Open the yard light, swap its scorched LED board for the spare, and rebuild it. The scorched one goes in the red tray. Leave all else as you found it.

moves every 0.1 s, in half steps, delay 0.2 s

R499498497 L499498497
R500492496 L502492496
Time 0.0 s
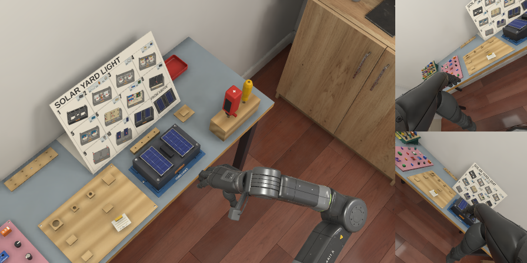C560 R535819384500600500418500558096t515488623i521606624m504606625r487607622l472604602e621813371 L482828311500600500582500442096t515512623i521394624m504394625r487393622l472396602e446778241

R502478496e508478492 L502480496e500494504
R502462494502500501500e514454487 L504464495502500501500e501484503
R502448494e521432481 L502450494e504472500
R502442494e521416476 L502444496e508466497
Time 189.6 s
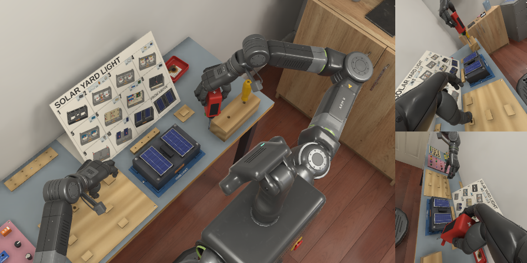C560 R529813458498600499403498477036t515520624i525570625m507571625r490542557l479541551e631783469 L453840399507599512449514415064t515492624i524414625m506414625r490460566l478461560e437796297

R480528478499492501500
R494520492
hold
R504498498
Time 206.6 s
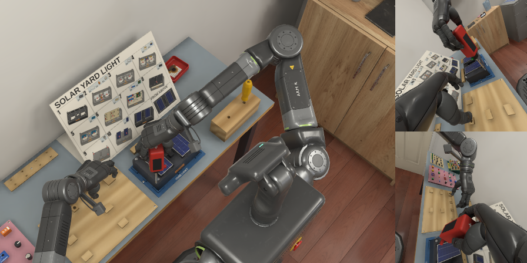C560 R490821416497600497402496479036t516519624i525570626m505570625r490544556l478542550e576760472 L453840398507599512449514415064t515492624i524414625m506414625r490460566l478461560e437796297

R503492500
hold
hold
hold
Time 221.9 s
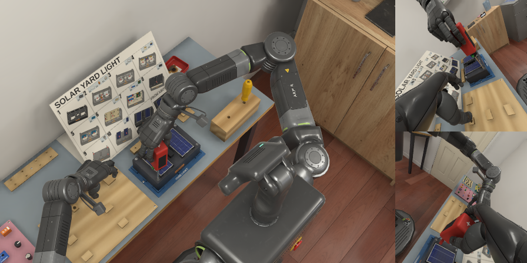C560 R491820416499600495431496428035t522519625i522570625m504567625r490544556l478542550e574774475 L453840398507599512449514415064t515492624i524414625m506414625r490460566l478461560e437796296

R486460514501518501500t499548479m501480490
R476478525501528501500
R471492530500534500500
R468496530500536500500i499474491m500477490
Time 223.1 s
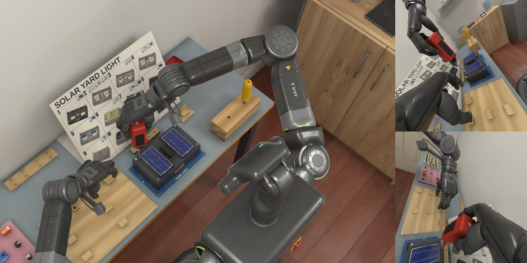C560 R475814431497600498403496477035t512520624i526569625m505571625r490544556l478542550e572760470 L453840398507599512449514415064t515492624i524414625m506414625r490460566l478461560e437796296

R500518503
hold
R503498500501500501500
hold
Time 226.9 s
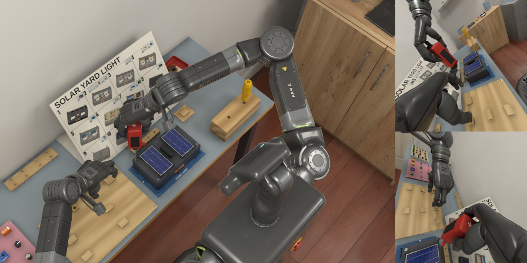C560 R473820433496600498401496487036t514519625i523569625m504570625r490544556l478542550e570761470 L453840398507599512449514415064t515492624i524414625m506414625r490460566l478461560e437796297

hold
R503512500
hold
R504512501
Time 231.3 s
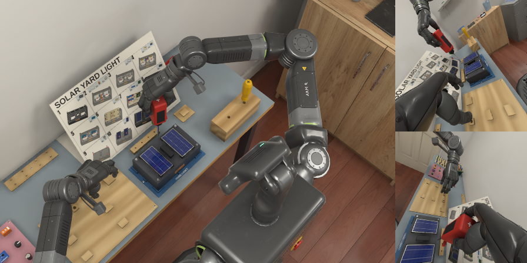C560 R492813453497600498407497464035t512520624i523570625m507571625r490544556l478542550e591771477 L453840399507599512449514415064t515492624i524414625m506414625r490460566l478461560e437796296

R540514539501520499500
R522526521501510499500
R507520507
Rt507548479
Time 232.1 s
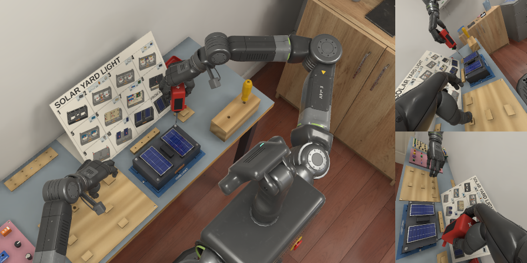C560 R504818466497600499401497487036t513520624i522570625m505570625r490544556l478542550e607774476 L453840399507599512449514415064t515492624i524414625m506414625r490460566l478461560e437796297

hold
hold
hold
R500496497
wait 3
R500496494
R498498490
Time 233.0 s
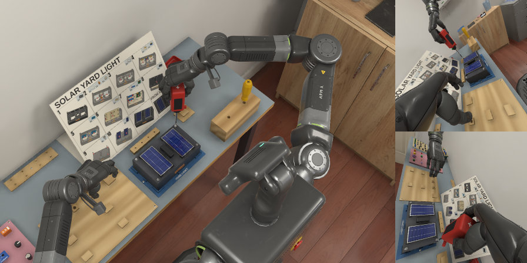C560 R504818466497600499401497487036t513520624i522570625m505570625r490544556l478542550e607774476 L453840399507599512449514415064t515492624i524414625m506414625r490460566l478461560e437796297

R500498492
hold
R503498497
R501500499
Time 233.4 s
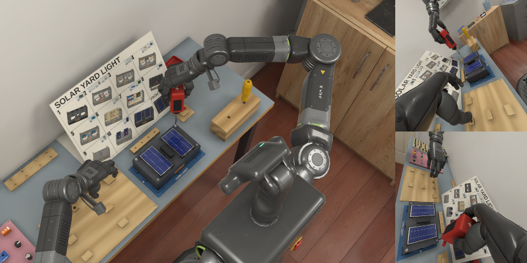C560 R504818465497600499401497487036t513520624i522570625m505570625r490544556l478542550e606774476 L453840399507599512449514415064t515492624i524414625m506414625r490460566l478461560e437796297

R501502499
R501504499
R503504497
R503502497
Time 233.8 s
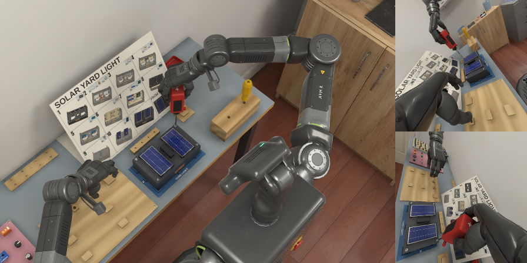C560 R504819465497600499401497487036t513520624i522570625m505570625r490544556l478542550e607774476 L453840399507599512449514415064t515492624i524414625m506414625r490460566l478461560e437796297

hold
hold
R501502499
R501506499
R501508499
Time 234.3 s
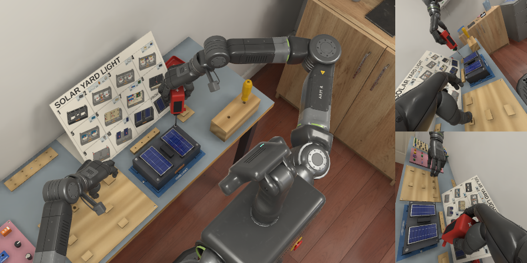C560 R504820465497600499401497487036t513520624i522570625m505570625r490544556l478542550e607775476 L453840399507599512449514415064t515492624i524414625m506414625r490460566l478461560e437796297

R501510499
R503510500
R503510500
hold
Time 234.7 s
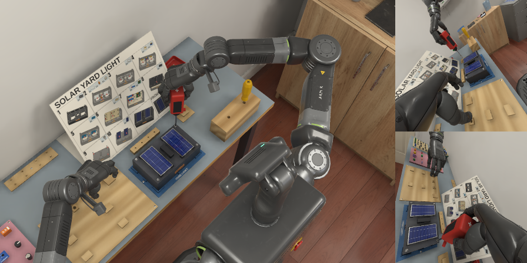C560 R504820465497600499401497487036t513520624i522570625m505570625r490544556l478542550e607775476 L453840398507599512449514415064t515492624i524414625m506414625r490460566l478461560e437796297

hold
hold
R503510500
Rt508548479
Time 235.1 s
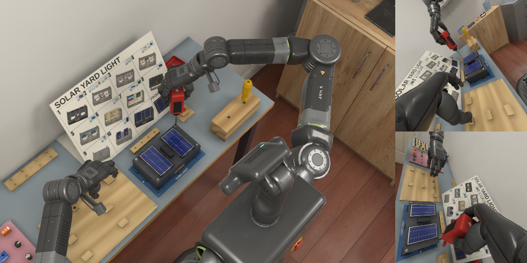C560 R504820465497600499401497487036t513520624i522570625m505570625r490544556l478542550e607775476 L453840398507599512449514415064t515492624i524414625m506414625r490460566l478461560e437796297

R503510500
hold
hold
R503510500
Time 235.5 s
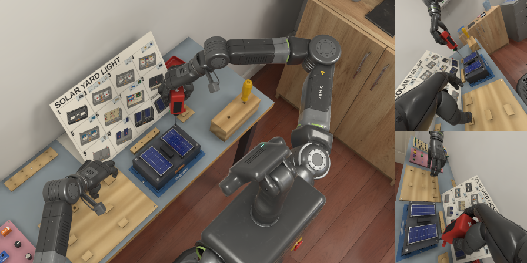C560 R504820465497600499401497487036t514520624i522570625m505570625r490544556l478542550e607775476 L453840398507599512449514415064t515492624i524414625m506414625r490460566l478461560e437796297

hold
hold
R503512500
hold
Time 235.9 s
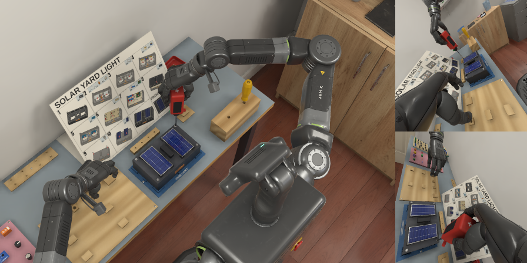C560 R504820465497600499401497487036t514520624i522570625m505570625r490544556l478542550e607775476 L453840398507599512449514415064t515492624i524414625m506414625r490460566l478461560e437796297

hold
hold
hold
hold
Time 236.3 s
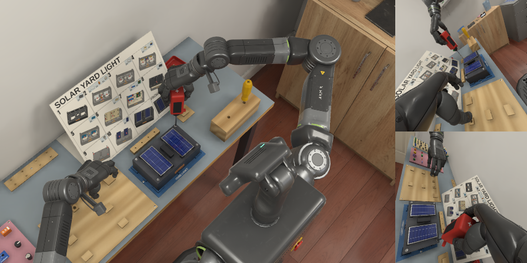C560 R504821465497600499401497487036t514520624i522570625m505570625r490544556l478542550e607775476 L453840398507599512449514415064t515492624i524414625m506414625r490460566l478461560e437796297

hold
R503512500
hold
hold
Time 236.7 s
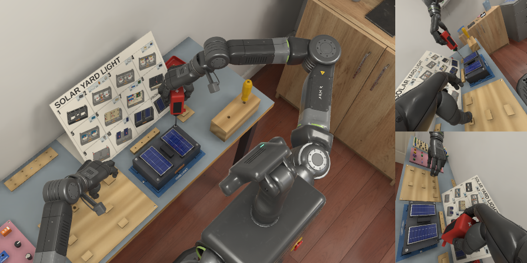C560 R504821465497600499401497487036t514520624i522570625m505570625r490544556l478542550e607775476 L453840398507599512449514415064t515492624i524414625m506414625r490460566l478461560e437796297

Rt506548479
hold
hold
hold
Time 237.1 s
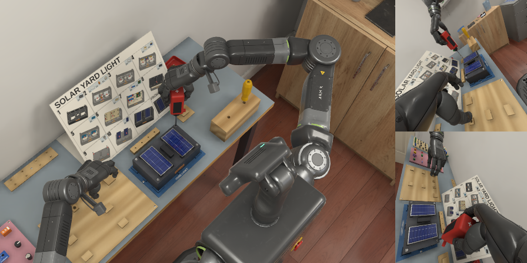C560 R504821465497600499401497487036t514520624i522570625m505570625r490544556l478542550e607775476 L453840398507599512449514415064t515492624i524414625m506414625r490460566l478461560e437796297

hold
hold
hold
hold
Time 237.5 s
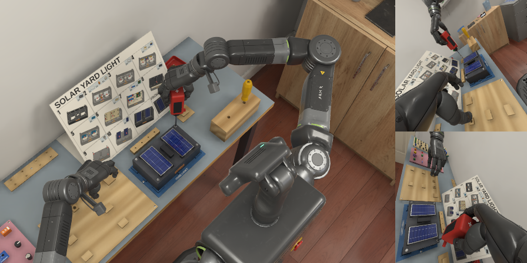C560 R504821465497600499401497487035t512520624i522570625m505571625r490544556l478542550e607775476 L453840398507599512449514415064t515492624i524414625m506414625r490460566l478461560e437796297

hold
hold
hold
R503510503500504500500t511548479i498476491m500475489
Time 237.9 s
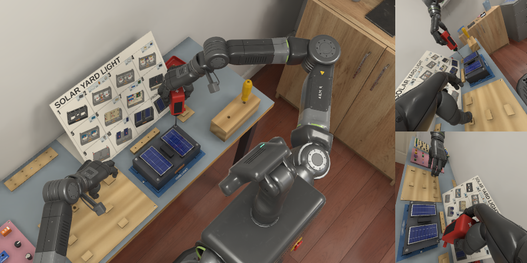C560 R504821464497600499401497486035t510520624i523569625m505571625r490544556l478542550e606775476 L453840398507599512449514415064t515492624i524414625m506414625r490460566l478461560e437796297

hold
Rt514549479i497478492
hold
hold
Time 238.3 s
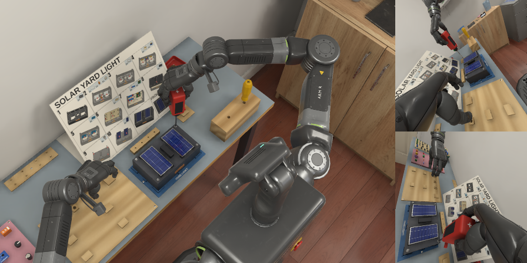C560 R504821464497600498401497486035t509519624i525567625m509570625r490544556l478542550e606775476 L453840398507599512449514415064t515492624i524414625m506414625r490460566l478461560e437796297

Rt515549479m496475489
hold
hold
R503506503500488500500t516549478
R504502504501472501500
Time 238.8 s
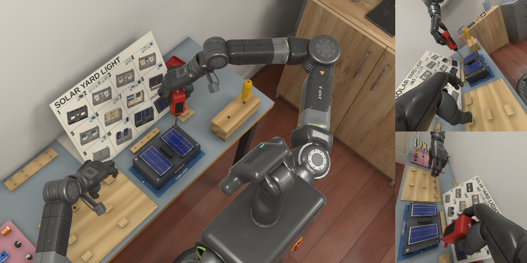C560 R504821464497600498401497486035t509519624i524567625m507571625r490544556l478542550e606775476 L453840398507599512449514415064t515492624i524414625m506414625r490460566l478461560e437796297

R504502504501464501500t516549478i497477491
R503500503500462500500e483504503
R503498500500462500500
R504498498500462500500t507549478i497474490m500478490
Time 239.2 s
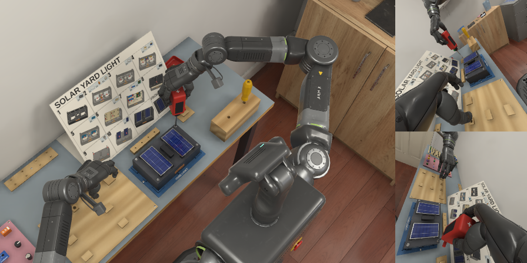C560 R504821465497600498405496468036t515519624i523569626m505570625r490544556l478542550e605777477 L453840398507599512449514415064t515492624i524414625m506414625r490460566l478461560e437796297

R504494498500462500500
R503492500500464500500t500549478m500482491
R501492499500476500500
hold
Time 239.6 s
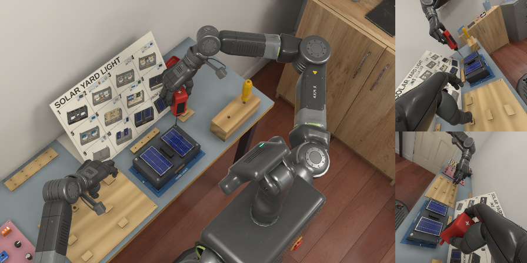C560 R504821465498600497418497443035t523519625i522570625m505567624r490544556l478542550e600778478 L453840399507599512449514415064t515492624i524414625m506414625r490460566l478461560e437796297

Rt499549478m501482492
hold
R501490499t498549478
R503472497
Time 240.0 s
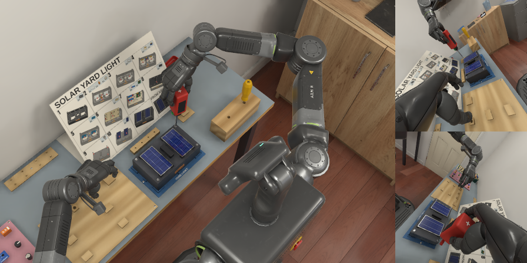C560 R504820465498600497425497434035t522519625i522570625m504567624r490544556l478542550e598779478 L453840399507599512449514415064t515492624i524414625m506414625r490460566l478461560e437796296

R507454493500504500500
R528458474500516500500t501549479m500479491
R549474455500528500500e569484489
R564488445497534500500
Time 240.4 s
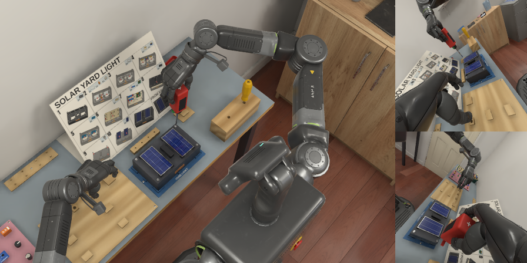C560 R505816465498600497424497435035t517519624i522570625m505569625r490544556l478542550e598778478 L453840399507599512449514415064t515492624i524414625m506414625r490460566l478461560e437796296

R564494445497536500500
R557502449499532499500
R544508457499526499500i498475491m499477489
R529520472499518499500
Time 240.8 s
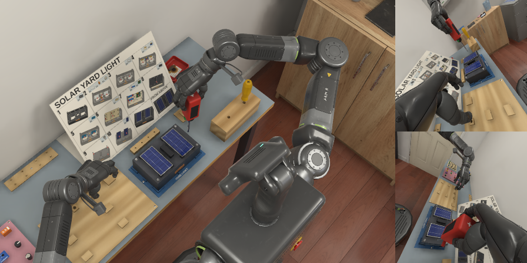C560 R516813454497600497411496454036t514519624i523569625m506569625r490544556l478542550e614776475 L453840398507599512449514415064t515492624i524414625m506414625r490460566l478461560e437796296

R514526486
R506520494
R501506499500500500500
hold
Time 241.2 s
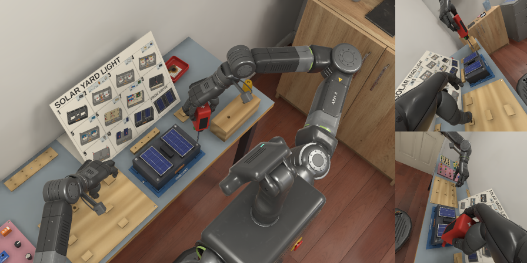C560 R523817448497600497406496467036t514519624i523569625m504569625r490544556l478542550e622779473 L453840398507599512449514415064t515492624i524414625m506414625r490460566l478461560e437796297

hold
hold
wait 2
R498496496
R498498493
